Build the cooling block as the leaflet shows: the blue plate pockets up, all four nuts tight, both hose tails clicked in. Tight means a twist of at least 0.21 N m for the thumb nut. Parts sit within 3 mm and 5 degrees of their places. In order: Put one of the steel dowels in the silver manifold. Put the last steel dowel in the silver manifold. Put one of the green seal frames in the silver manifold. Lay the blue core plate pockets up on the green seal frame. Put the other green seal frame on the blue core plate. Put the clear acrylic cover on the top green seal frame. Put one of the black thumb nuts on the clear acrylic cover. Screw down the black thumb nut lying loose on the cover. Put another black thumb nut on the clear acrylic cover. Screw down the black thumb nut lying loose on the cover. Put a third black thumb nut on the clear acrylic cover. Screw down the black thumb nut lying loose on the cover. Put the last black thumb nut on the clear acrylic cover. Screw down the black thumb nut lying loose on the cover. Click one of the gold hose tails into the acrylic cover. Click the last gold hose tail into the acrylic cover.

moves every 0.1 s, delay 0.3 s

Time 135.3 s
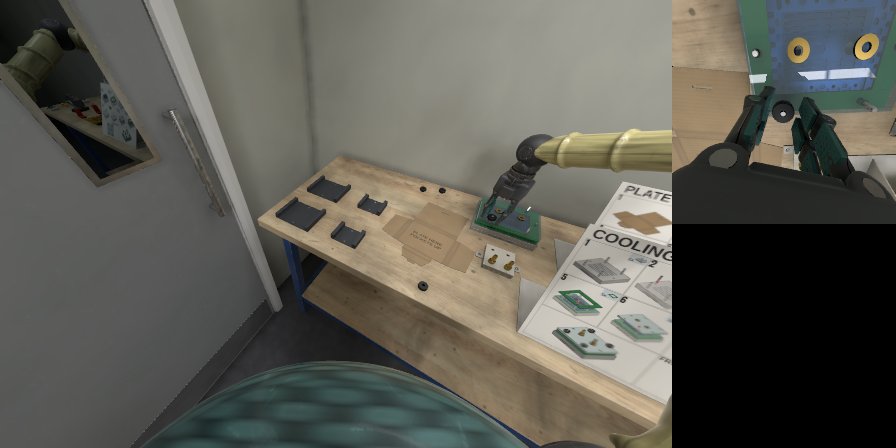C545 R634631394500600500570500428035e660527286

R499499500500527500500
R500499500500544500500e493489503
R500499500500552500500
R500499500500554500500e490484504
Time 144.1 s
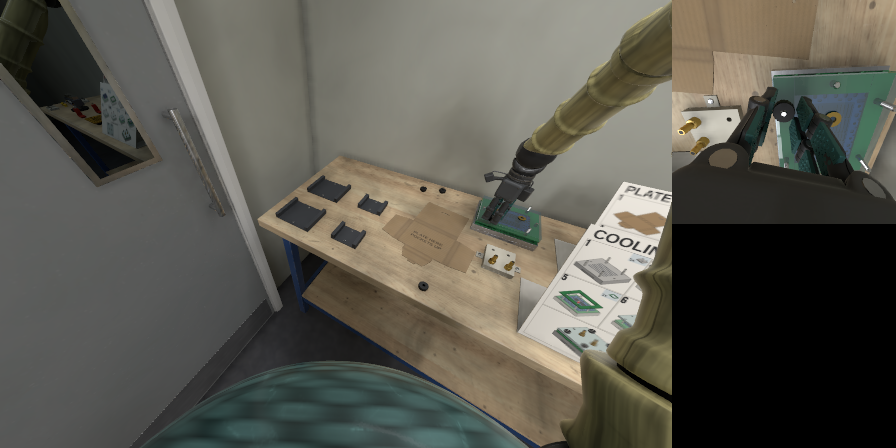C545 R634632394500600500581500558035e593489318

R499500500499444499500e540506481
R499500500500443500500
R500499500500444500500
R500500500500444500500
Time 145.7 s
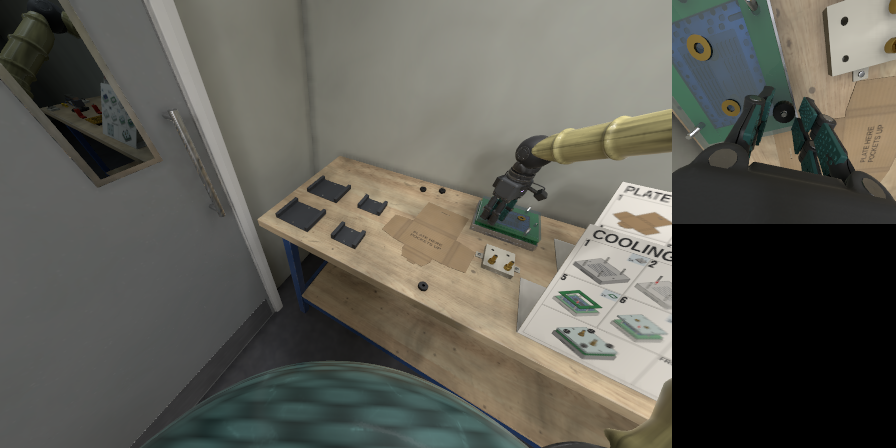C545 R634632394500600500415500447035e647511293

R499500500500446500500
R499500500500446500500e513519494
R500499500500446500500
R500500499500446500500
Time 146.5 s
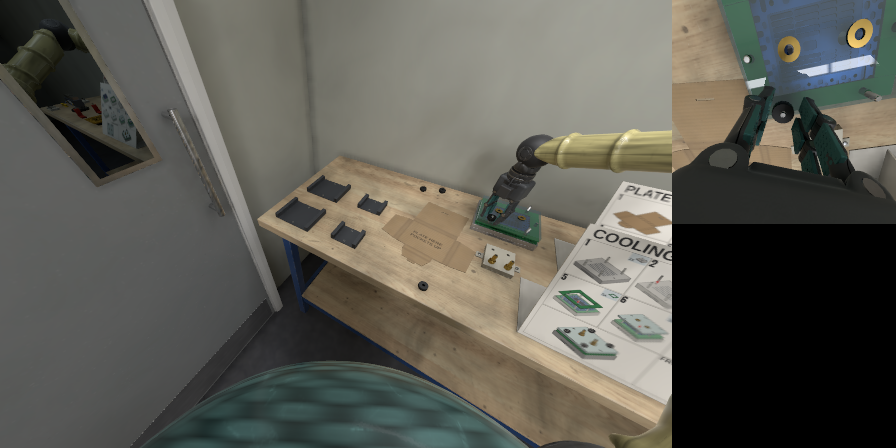C545 R634632394500600500559500419035e660527286

R499499500501472500500
R500499499500487500500
hold
hold
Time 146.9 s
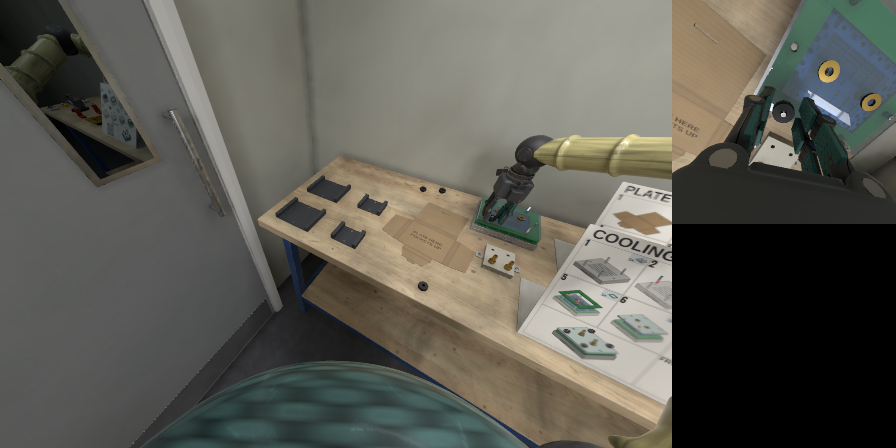C545 R634632394500600500597500476035e663532285

R499500500500514500483
R499500500500529500500
R499499500500541500500e496492502
R500498500500548500500
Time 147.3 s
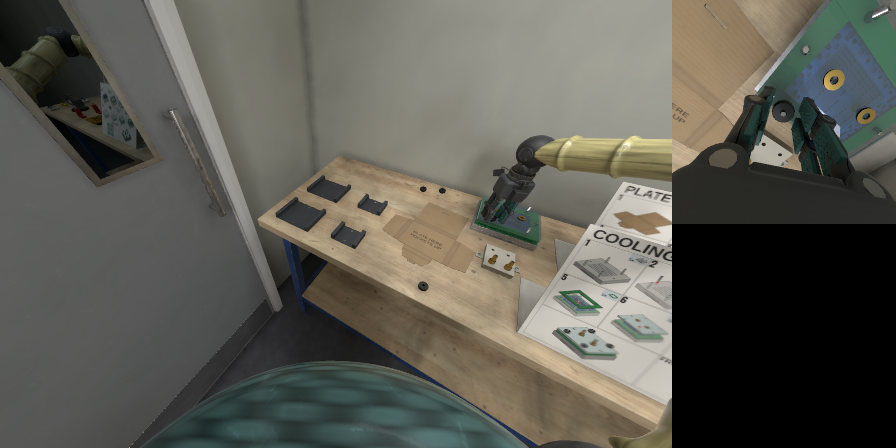C545 R634632394500600500599500488035e664533285

R500498500500552500500
R500498500500552500500e491486503
R500498500500553500504
R500498500500554500500e489484505
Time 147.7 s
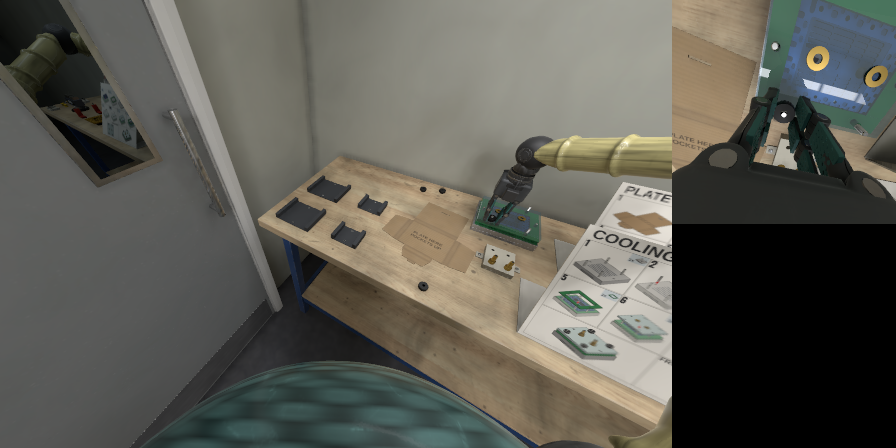C545 R634632394500600500577500437025e662530286

R500498500500555500500
R500498500500555500500e486481506
R500498500500555500500
R500498500499554500500e483479508
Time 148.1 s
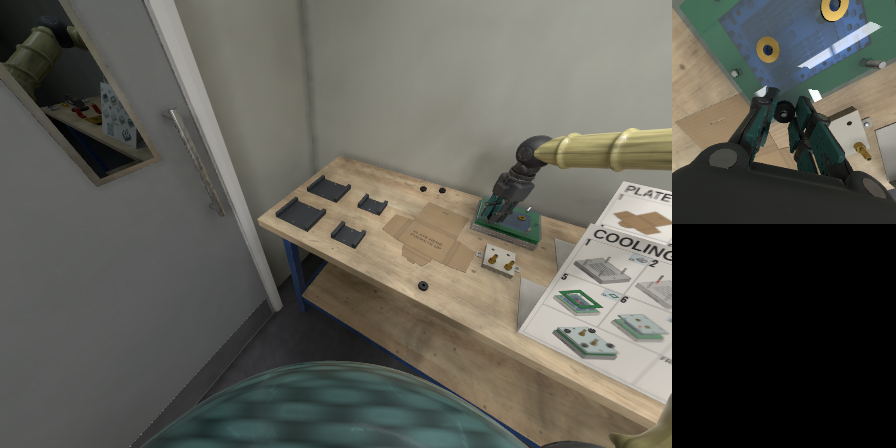C545 R634632394500600500509500400025e658523288

R500498500499555500500
R500498500499555500500e478478510
R500498500500555500500
R500498500500555500500e474478512
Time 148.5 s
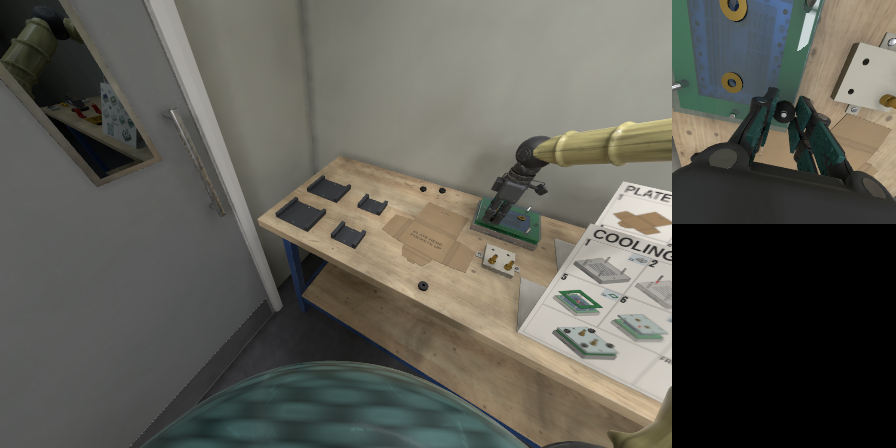C545 R634632394500600500433500426025e651515291

R500498500499555500500
R500498500499554500500e470478515
R500498500500555500500
R500498500500554500500e466480516
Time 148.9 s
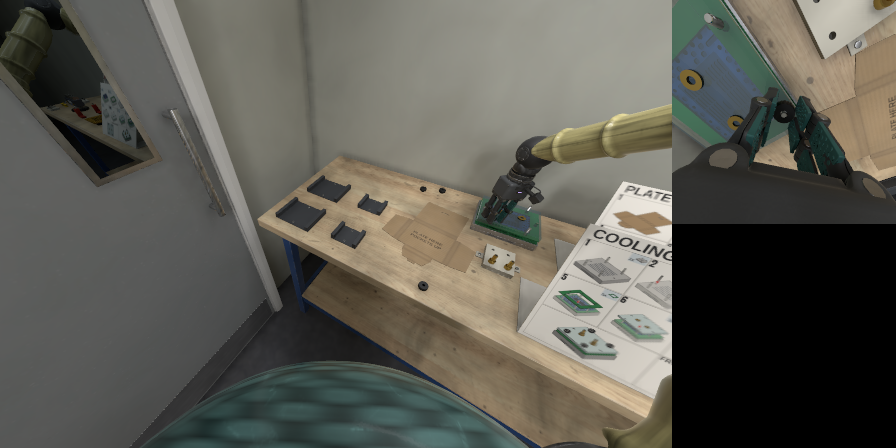C544 R634632394500600501400500499025e641505295

R500498500500548499500e469485514
R500498500499538499500
R500498500499533500500
R500497500500532500500
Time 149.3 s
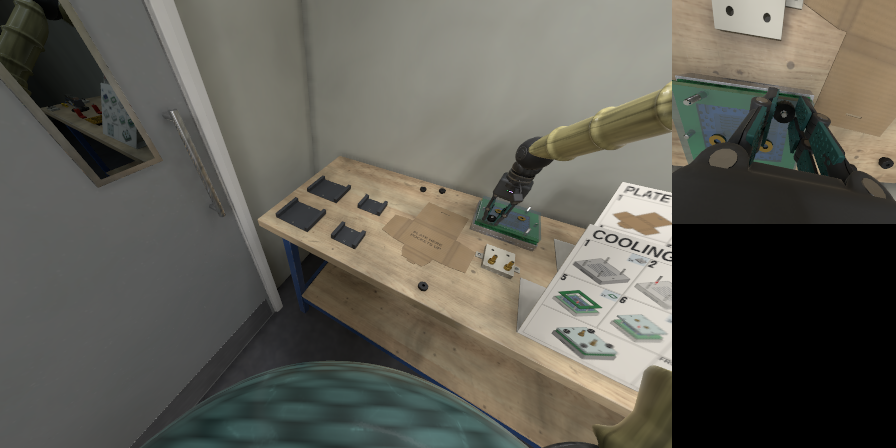C544 R634633394499600500431499572025e628497302

R500497500500532499500
R500497500500532499500e477492511
R499497500500524499500
R500497500500516500500
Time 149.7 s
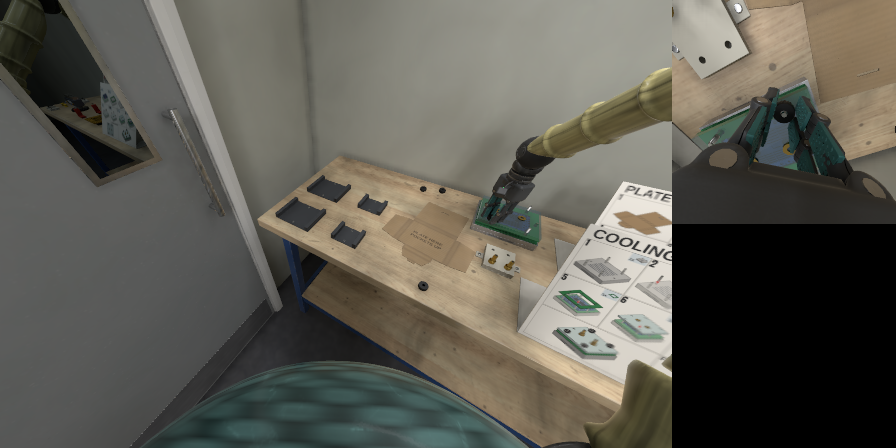C545 R633632394499600500477500597025e618493306

R500499499500496500500
hold
hold
hold
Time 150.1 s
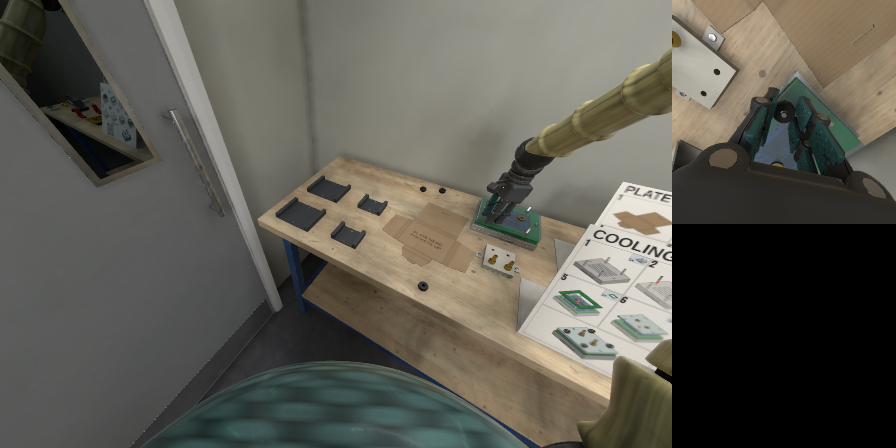C545 R633632394500600500513500599025e611491310

hold
R500499500500511500490
R500499500500523500500
R500499500500526500500e484497507
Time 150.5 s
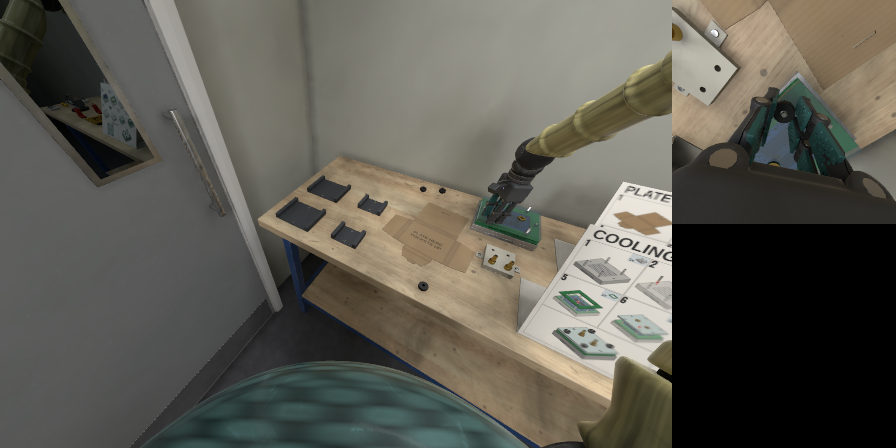C545 R634632394500600500506500600024e613491309

R500499500500524500500
R500499499500519500500
R500499499500515500500
R500499500500509499500
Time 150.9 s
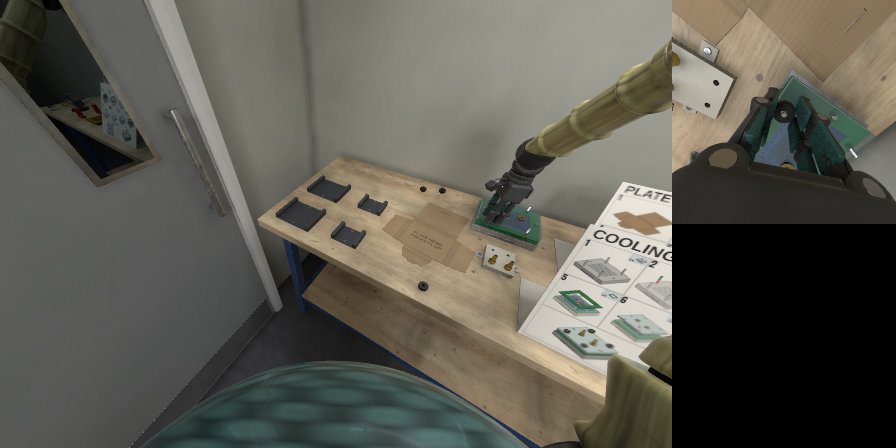C545 R634632394499600500530500595024e608490311

hold
R500499500500502500500
hold
R500499499500502500500
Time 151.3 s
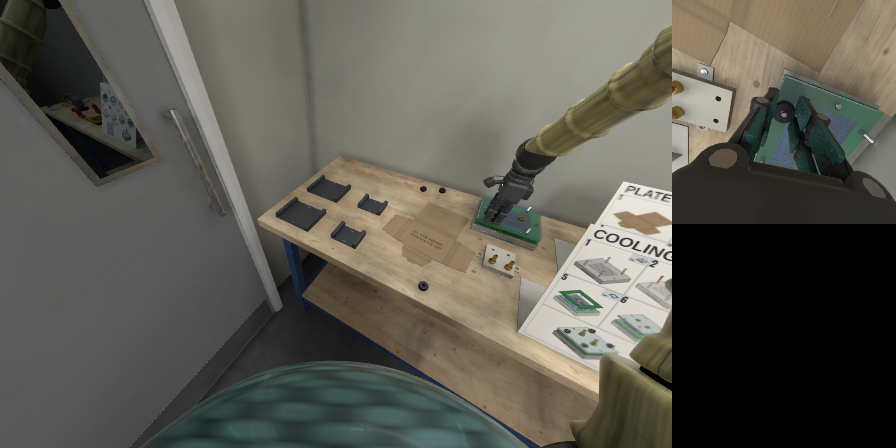C545 R634632394500600501549500587024e604490313

R500499499500505500500
R500499500500509500500
R500499500500510500500
R500499500500509500500
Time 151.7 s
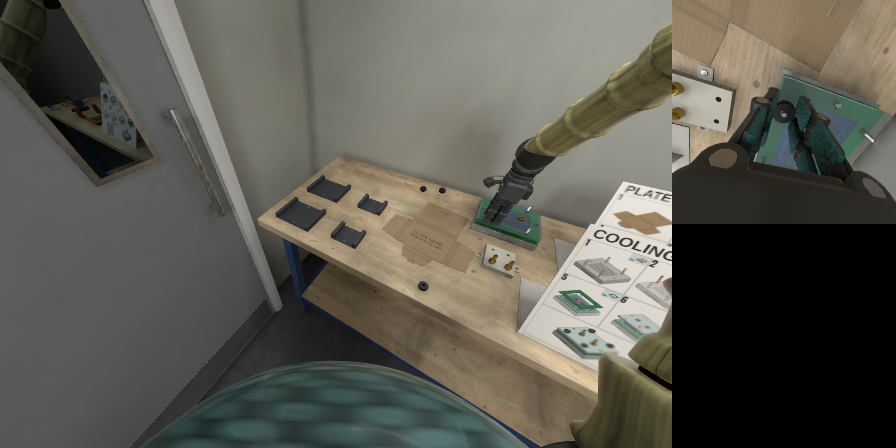C545 R633632394500600500550500587024e604490313

hold
hold
R500499500500502500513
hold
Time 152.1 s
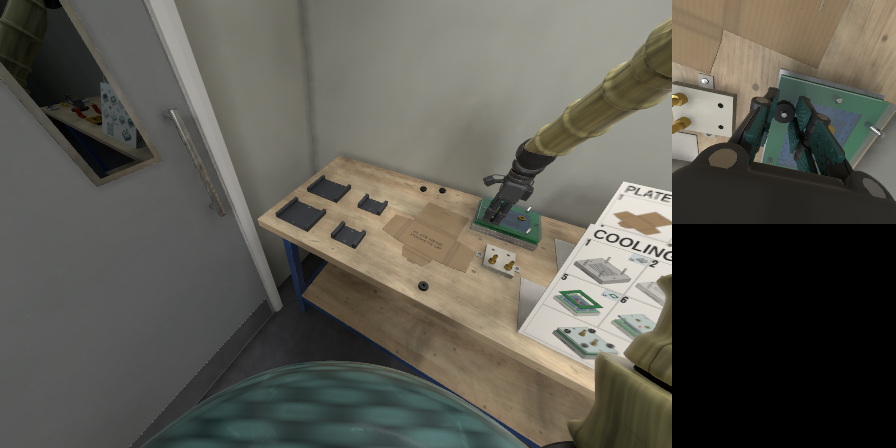C545 R634632394499600500558500581024e602489314

hold
R499500499
hold
hold
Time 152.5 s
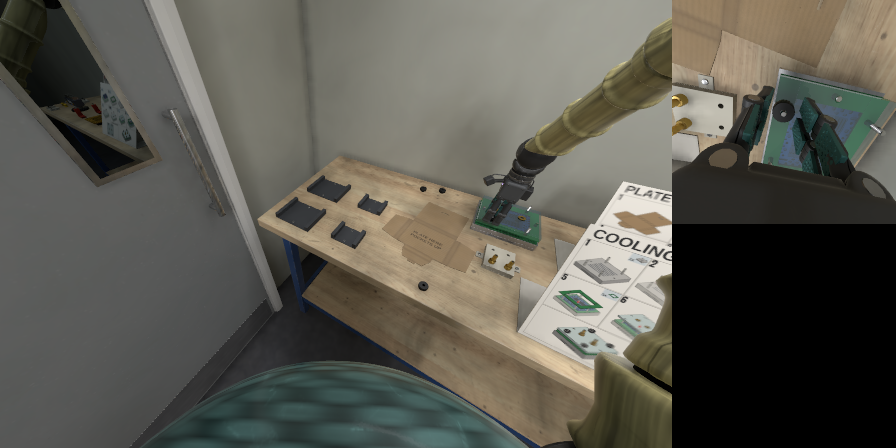C545 R634632394499600501559500580038e601489315

hold
R499493500
R499486501500499499516
R495477507500494499500e498492492
R489473516500487500500e501494493
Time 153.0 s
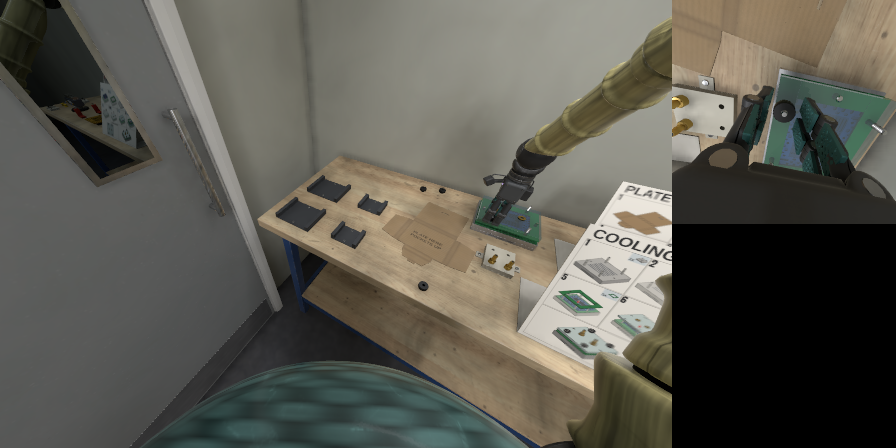C545 R634632394499600500560500580038e601489315

R481482529500477500500e503503503
R475494540500469500500
R472501545500465500500
R472501545500464500500
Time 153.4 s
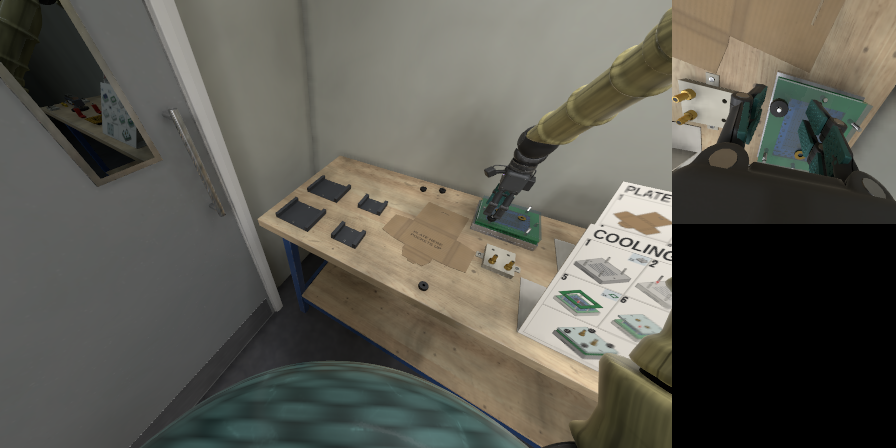C544 R631624398500600501552500586054e600486312

R472499544500464500500
R472499544501464500500e504526521
R472500544501464500500e503528522
R472501543501464500500e499529524
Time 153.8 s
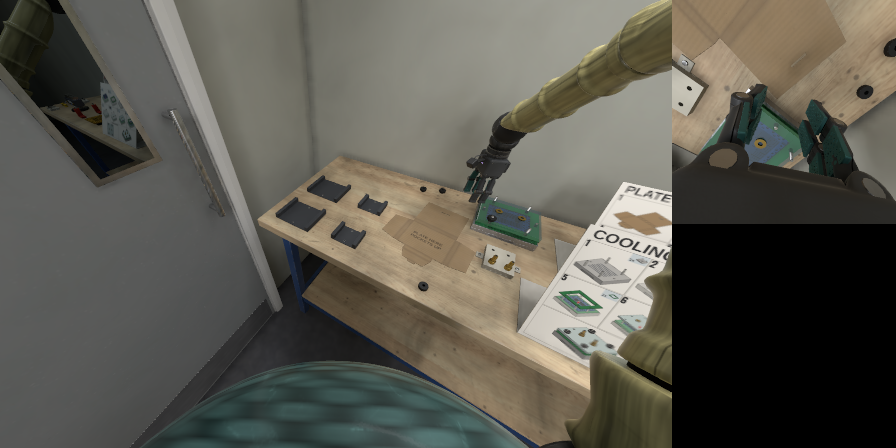C545 R620623415500600500504500600054e602494319

R472500544501464500500e496531525
R471500544501465499500e493533526
R473503542501467499500e490534526
R477508536501471500500
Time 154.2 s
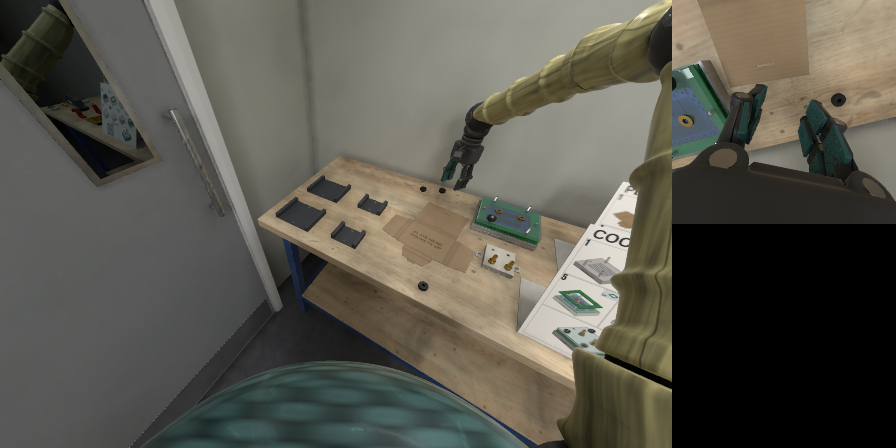C545 R608622435500600500452500588054e602506329

R485517523501481500500
R493523510501491500500
R498520502
R500512500
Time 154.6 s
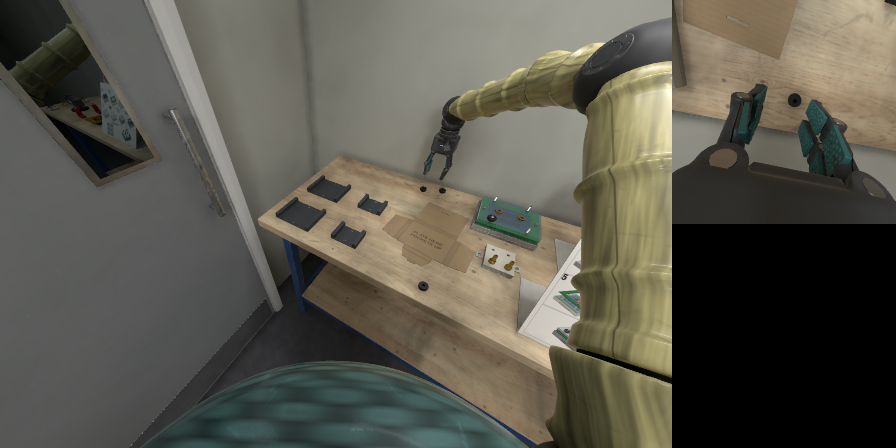C545 R597624452500600500416500555054e598521341

R499506499
R499502499
hold
hold
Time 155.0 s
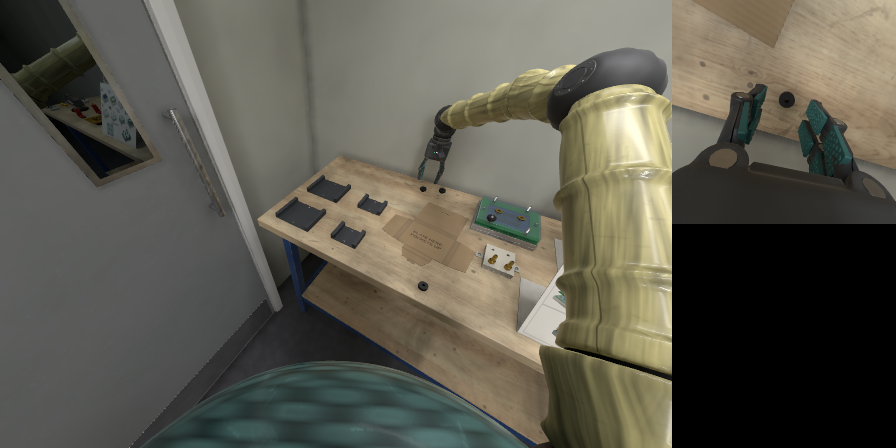C545 R595632455500600500412500548054e597527344

hold
R499504501500500500488
R498509501
R498516502499500500500
R498521503
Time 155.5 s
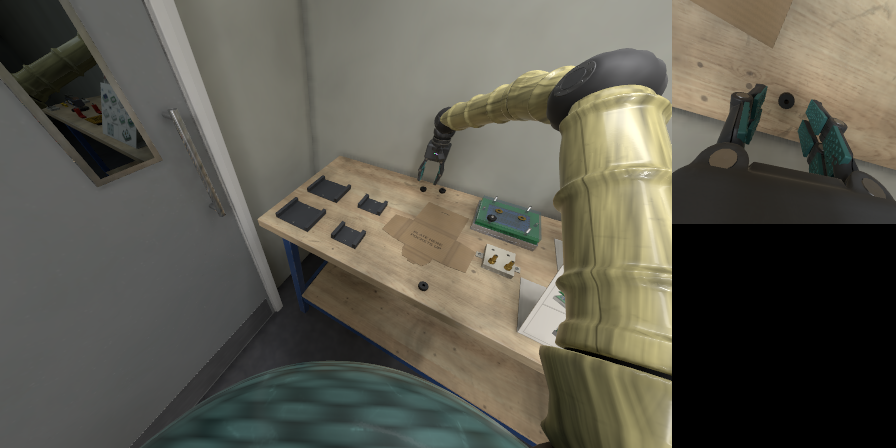C545 R595633455500600500412500548054e597527344

R498522502
R498519501
R499512500
R499508500
